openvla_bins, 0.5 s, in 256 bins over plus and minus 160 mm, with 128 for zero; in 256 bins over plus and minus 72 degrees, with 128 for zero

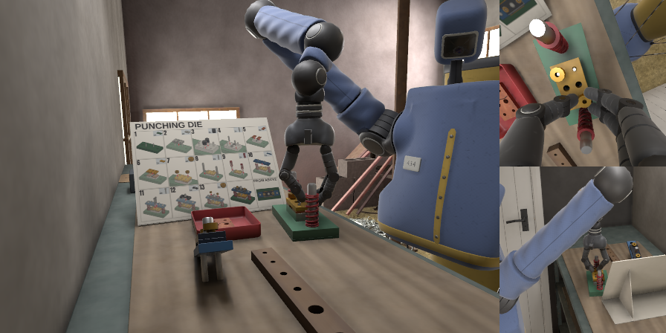R 139 65 801, 3 99 15, 97 0 -23, 12, tips 0 -19 176, 15 11 176, -15 21 179. Camera 281, -3 -99 -15

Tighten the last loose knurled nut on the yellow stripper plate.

128 128 127 128 128 128 53 128 123 128 128 140 130 128 131 128
